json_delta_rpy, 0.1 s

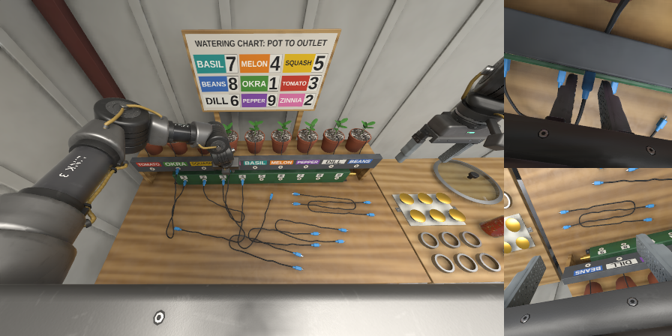R 429 -465 440, 0 0 -100, 0 100 0, 110. L 612 108 147, 36 1 -93, 2 -100 0, 27. Base. Head 0 52. Camera 126 0 782, 62 0 -79, 0 -100 0

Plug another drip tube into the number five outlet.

{"left": {"position": {"x": -12.3, "y": -0.2, "z": 6.4}}}
